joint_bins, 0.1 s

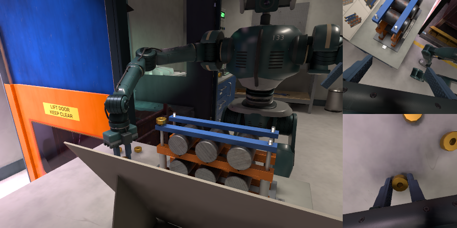R joints 86 44 -114 63 100 -65 122, 549 -369 28, -1 0 -100, -97 26 1, 31. L joints 59 72 -35 122 109 -85 -22, 384 227 304, 17 -53 -83, -95 -31 0, 110. Torso joints 331. Base. Camera 1044 106 417, -83 -46 -31, -48 88 -2

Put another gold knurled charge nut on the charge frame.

138 133 130 141 126 119 134 0 128 128 128 128 128 128 128 255 128 128 128 128
